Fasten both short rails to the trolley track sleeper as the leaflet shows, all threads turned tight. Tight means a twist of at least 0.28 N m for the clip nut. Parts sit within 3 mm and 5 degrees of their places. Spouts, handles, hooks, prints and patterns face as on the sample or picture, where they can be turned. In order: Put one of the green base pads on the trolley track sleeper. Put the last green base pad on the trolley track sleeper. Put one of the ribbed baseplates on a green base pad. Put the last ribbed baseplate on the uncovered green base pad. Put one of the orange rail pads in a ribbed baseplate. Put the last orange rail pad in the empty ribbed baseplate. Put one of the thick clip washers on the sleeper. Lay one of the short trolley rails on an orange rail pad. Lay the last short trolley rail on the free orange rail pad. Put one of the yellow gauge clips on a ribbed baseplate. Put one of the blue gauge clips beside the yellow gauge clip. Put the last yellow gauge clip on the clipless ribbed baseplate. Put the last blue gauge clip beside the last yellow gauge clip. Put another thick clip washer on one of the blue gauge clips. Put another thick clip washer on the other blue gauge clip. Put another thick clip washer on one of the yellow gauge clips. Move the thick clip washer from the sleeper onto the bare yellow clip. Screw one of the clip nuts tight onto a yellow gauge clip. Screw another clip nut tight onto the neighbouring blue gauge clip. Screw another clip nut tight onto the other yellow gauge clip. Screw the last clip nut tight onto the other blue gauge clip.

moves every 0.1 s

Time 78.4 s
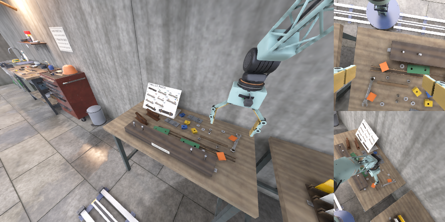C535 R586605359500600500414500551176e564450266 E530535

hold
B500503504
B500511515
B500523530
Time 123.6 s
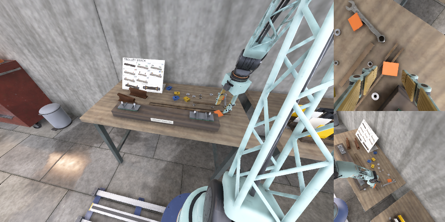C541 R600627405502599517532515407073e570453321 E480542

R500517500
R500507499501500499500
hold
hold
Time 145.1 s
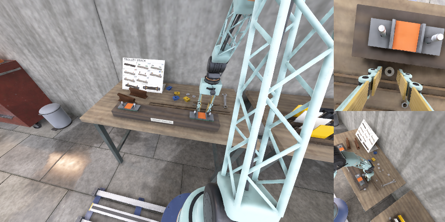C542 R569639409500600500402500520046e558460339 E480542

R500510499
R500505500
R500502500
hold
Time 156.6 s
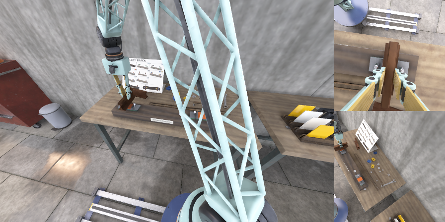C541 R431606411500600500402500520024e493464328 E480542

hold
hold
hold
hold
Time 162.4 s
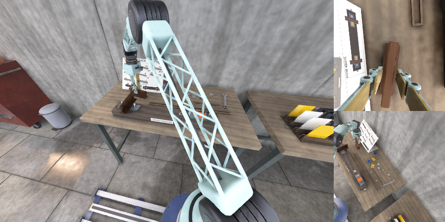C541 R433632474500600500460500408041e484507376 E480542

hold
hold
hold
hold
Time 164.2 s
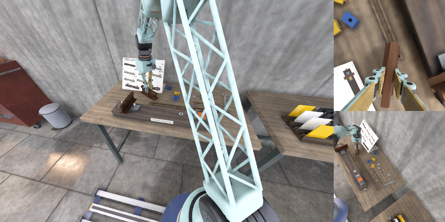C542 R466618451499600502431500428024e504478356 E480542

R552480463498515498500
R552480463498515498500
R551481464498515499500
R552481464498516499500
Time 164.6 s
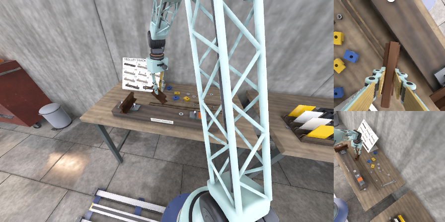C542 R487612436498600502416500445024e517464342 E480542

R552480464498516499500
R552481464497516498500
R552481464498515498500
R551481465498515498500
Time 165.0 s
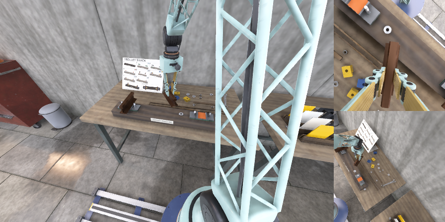C542 R506607422499600501407499464024e529454327 E480542

R551480464498515499500
R552481464498516499500
R552482464498516499500
R552481464499516498500
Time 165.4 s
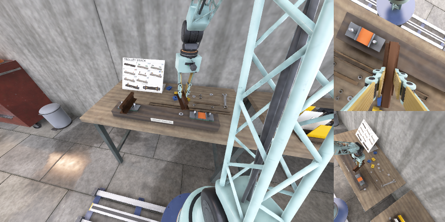C542 R530600405498600501401498489024e539447311 E480542

R552481465498515498500
R551483465498515498500
R548488467498515498500
R541499471499513498500
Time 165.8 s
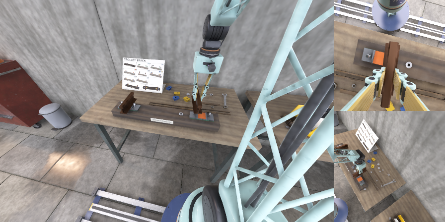C541 R551596391498600501401498512024e546443295 E480542

R533510477499510498500
R522519486498506498500
R512523493498503498500
R504519499
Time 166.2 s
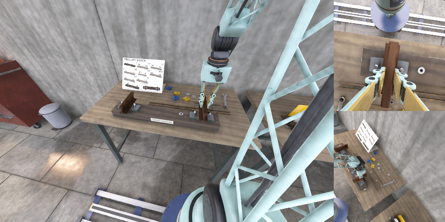C542 R559605385500600501402500520024e549443295 E480542

R501511500
R500501501499500500500
R500498501
hold
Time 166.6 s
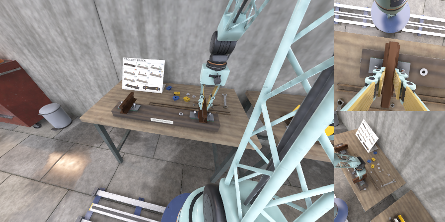C542 R559608385500600500402500520024e549444299 E480542

hold
R500499500
R500502500
R500504500
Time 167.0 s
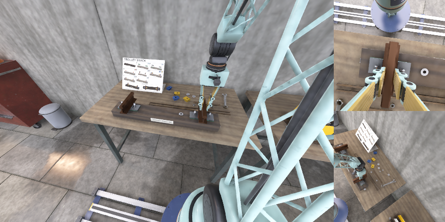C542 R559610385500600500402500520024e549444300 E480542

R500504499
R500503499
R500502499
R500499500
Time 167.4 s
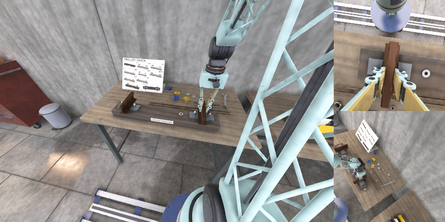C541 R559613385500600500402500520024e550444302 E480542

hold
hold
hold
R500501500500500500512
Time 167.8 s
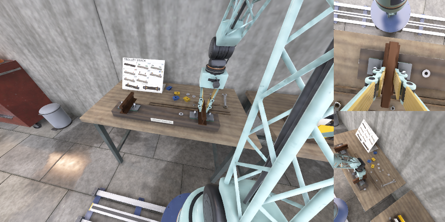C541 R559613385500600500402500520024e550445302 E480542

hold
hold
hold
hold
hold
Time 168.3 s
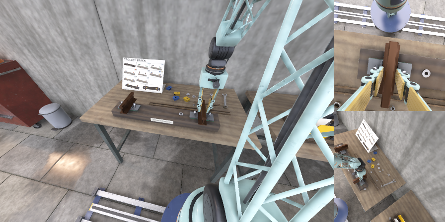C541 R559613385500600500402500520036e550445303 E480542

hold
hold
R500493500
R500486500
R500477499
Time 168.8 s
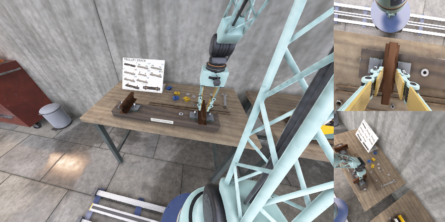C541 R559609385500600500402500520036e550444301 E480542

R499473501500501500500
R496475509500504500500
R493484520500508500515
R488496535499515500500
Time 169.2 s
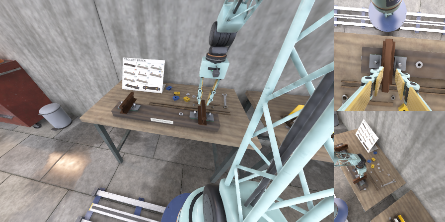C541 R557600391500600500404500528036e548443296 E480542

R484503546499521500500
R480510556500525501500
R479513558501527501500
R478515560501527500500
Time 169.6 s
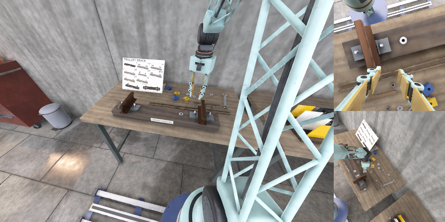C541 R549604413500600498421501561051e547449316 E480542

R477516562502527500500
R478515562502527501500
R478514561503528501500
R478515561503528501500
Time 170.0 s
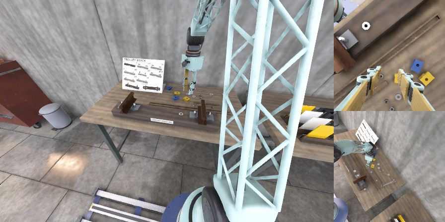C542 R540610439500600497451502587051e543460339 E480542

R477515561503527500500
R479516562503527500500
R478516560503527500500
R480518555503525501500
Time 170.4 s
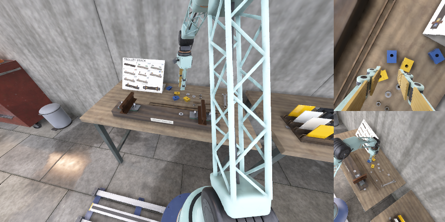C541 R531615464501600497488503599051e538474359 E480542

R483522548503521501500
R488526536503516501500
R492527523503510500500
R496522511503505500500
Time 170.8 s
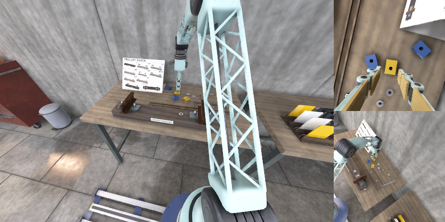C541 R527626477501600498508502600051e535486373 E480542

R498516503
R500507500
hold
hold
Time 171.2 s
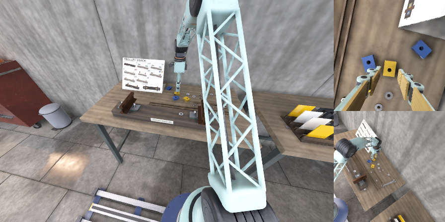C541 R526629477500600499509501600051e535487375 E480542

hold
R500506500
R500513500
R500520500
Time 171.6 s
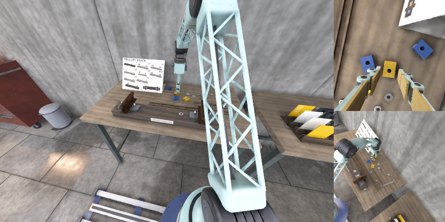C541 R526631477500600500509500600051e535488375 E480542

R500522500
R500518500
R500513500
R500505500
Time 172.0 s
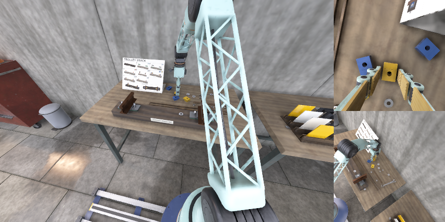C541 R526639477500600499509501600051e535491378 E480542

R500503500
hold
R500500500501500500460
R500500500500500500460
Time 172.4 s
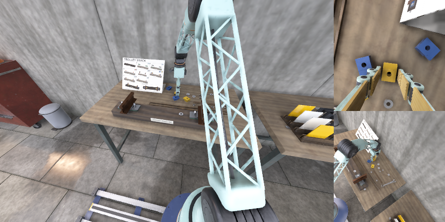C541 R526639477500600500509500600047e535491378 E480542

R500499500500500500460
R500500500500500500460
hold
hold
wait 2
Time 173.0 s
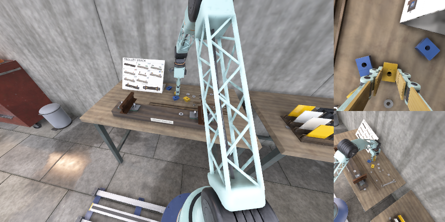C541 R526639477500600500509500600039e535491378 E480542

R500494500
R499487499
R494479495
R486475489
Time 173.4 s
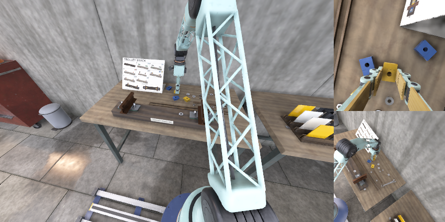C542 R525635476500600500509500600039e534489375 E480542

R475475479500501500500
R466478471499502500500
R458482466499502500500
R453484463
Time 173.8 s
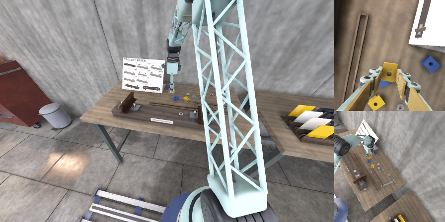C541 R510625464501600501511499599039e528479365 E480542

R451484460499501500500
R450484459498502501500
R450484460498502501500
R451485460498502501500
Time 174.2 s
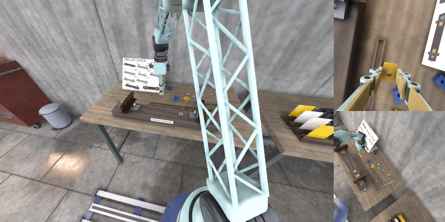C542 R489619447501600501514498599039e518471352 E480542

R451484460498502501500
R451484460
R450484460498502502500
R450485460
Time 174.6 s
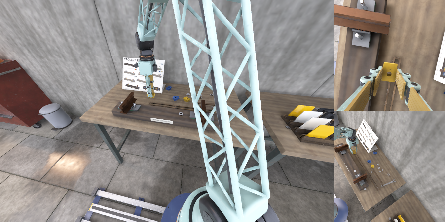C541 R468612430501600501517499599039e509465340 E480542

R451485460498502501500
R452485461
R457486466499501501500
R464489471499501501500
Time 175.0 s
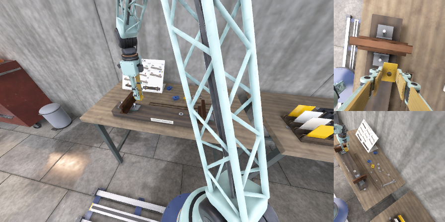C541 R449607415502600502519498598039e502461329 E480542

R473491478
R481495485498501502500
R489501492
R496508498
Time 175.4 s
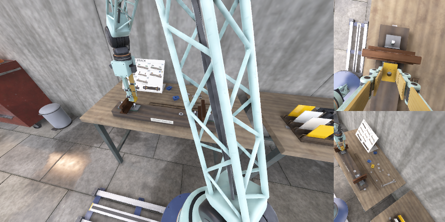C541 R442606409500600500520500598039e499460325 E480542

R499512500
R500511501
R500506500
hold
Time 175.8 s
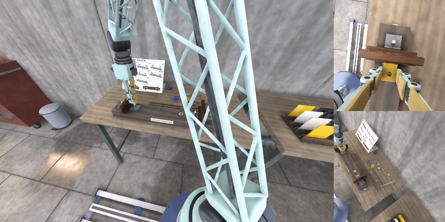C542 R442610409500600500520500598039e498461327 E480542

hold
hold
R500502501
R500504501
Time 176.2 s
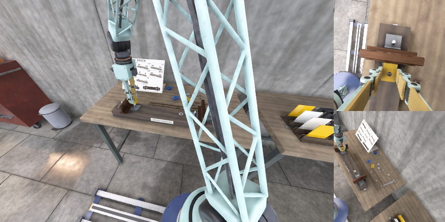C541 R442610409500600500520500598039e498461327 E480542

R500507500
R500507500
R500511500
R500515500
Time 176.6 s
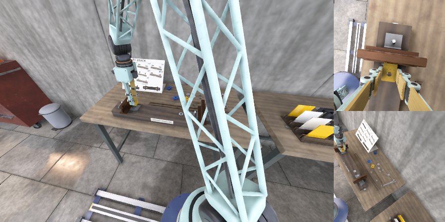C541 R442615409500600500520500598039e497462329 E480542

R500517500
R500515500
R500510500
R500506500
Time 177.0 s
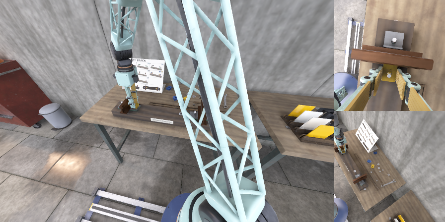C541 R442621409500600500520500598039e495465332 E480542

R500502500
hold
hold
R500501500500500500511
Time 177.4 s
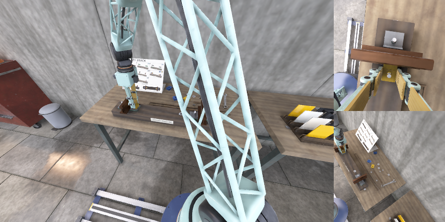C541 R442621409500600500520500598039e495465332 E480542

hold
hold
hold
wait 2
R500494500
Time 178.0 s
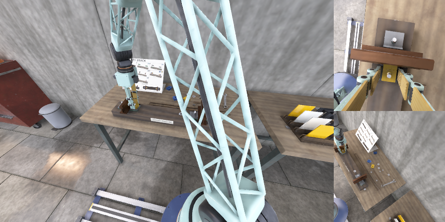C541 R442621409500600500520500598051e495465332 E480542

R501487500
R502476501
R506471504500499500500
R516475510500497500500
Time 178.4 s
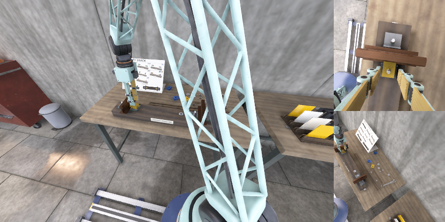C541 R443612410500600500519500598051e498462328 E480542

R527485517500495500505
R539497525499493500500
R547507530499492500500
R551514533500491500500
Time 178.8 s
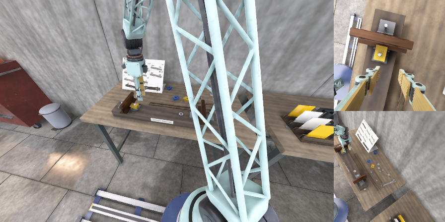C541 R458610419499600499510501600056e506461332 E480542

R552515533501491499500
R552515533501491499500
R552517534501490498500
R552517533501490498500
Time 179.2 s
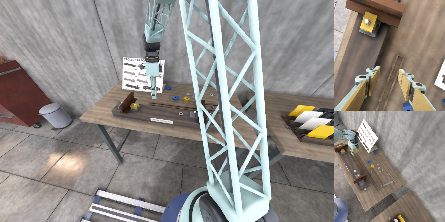C541 R480616433498600499496501600056e514465342 E480542

R552516533502491498500
R552516534502491499500
R551516533501491499500
R549516531501491498500
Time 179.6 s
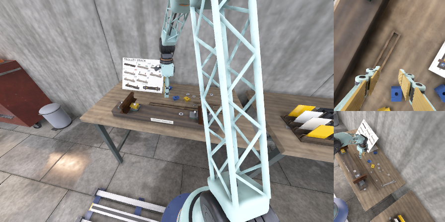C541 R501623447498600499482501598056e524471353 E480542

R545514529502492498500
R537511524502494498500
R529509519502495498500
R519507512501496498500
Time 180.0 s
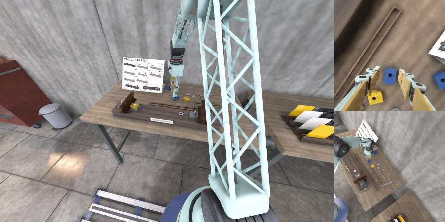C542 R518628457499600499473501596056e531476361 E480542

R512504508
R505502504501499499500
hold
hold
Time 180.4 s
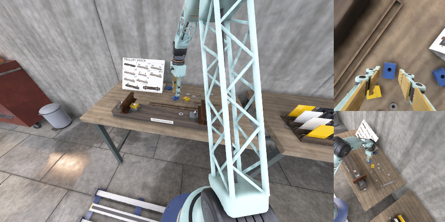C541 R521629459499600499470500596056e533477363 E480542

hold
R500506500
R500512500
R500519500
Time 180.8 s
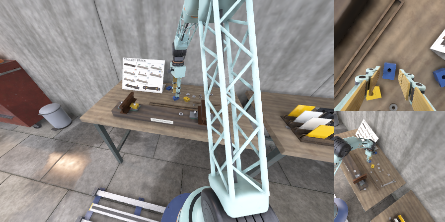C541 R521631459500600500470500596056e532478364 E480542

R500521500
R500519500
R500513500
R500505500
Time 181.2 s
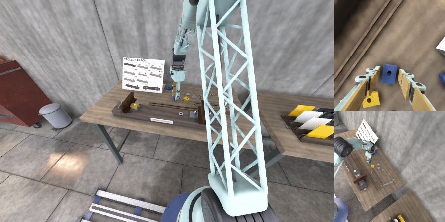C541 R521638459500600500470500596056e532481367 E480542

R500503500
hold
R500500500500500500460
R500500500500500500460
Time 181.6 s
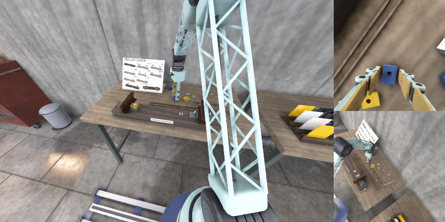C541 R521639459500600500470500596056e532481368 E480542

R500500500500500500460
R500500500500500500460
R500500500500500500490
R500500500500500500490
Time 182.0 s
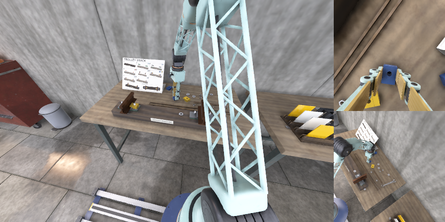C541 R521639459500600500470500596039e532481368 E480542

R500500500500500500490
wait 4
R500495500
R499489500
R495484497500501500500
R488482494500502500500
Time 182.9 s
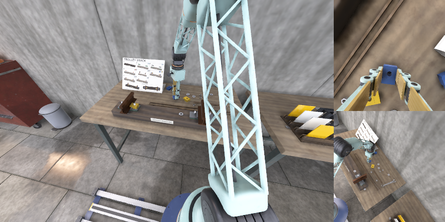C542 R520636458500600500471500596039e532479366 E480542

R476479490500503500500
R465477485500505500500
R456477480500506499500
R451476477500507500500
